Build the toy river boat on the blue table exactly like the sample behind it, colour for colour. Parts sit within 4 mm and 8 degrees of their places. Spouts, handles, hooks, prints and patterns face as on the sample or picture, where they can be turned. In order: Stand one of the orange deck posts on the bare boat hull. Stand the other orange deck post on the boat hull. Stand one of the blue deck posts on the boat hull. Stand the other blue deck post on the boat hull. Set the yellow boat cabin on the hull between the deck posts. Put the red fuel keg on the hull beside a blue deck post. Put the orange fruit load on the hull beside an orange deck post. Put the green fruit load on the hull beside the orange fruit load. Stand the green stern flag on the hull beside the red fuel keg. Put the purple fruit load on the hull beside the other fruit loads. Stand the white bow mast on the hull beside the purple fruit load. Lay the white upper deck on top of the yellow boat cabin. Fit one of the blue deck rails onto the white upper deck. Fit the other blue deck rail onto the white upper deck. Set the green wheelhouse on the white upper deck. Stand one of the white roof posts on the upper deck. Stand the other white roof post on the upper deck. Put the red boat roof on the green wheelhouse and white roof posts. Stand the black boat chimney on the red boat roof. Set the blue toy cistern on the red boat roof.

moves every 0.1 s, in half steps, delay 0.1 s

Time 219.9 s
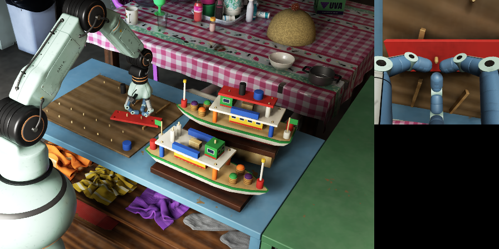C535 R461767648500600501429499571014t500484632i512507632m487507632e427643596

R500512500
R500510500
R500512500
R500512500
R500510500
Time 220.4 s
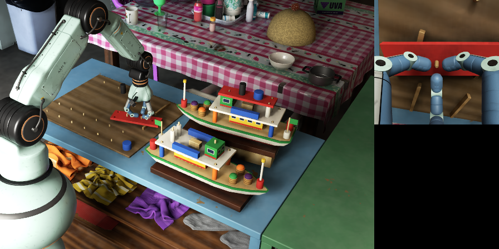C535 R461770648500600501429499571018t500483632i515509633m485509632e427645597

R499510502
R499510502
R500506500
R501504498
R500506500
